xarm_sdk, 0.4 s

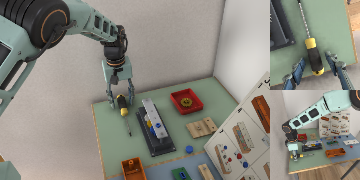R 431 422 29, 0 1 -100, -100 2 0, 60. Base. Camera 362 -263 652, 14 76 -64, 97 -24 -7
arm.set_servo_cartesian([431.2, 421.8, 29.4, -180.0, 0.3, -90.9])
arm.set_gripper_position(369)
base.move(0.0, 0.0, 0.0)

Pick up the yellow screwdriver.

arm.set_servo_cartesian([431.2, 421.8, 29.4, -179.9, 0.4, -91.0])
arm.set_gripper_position(159)
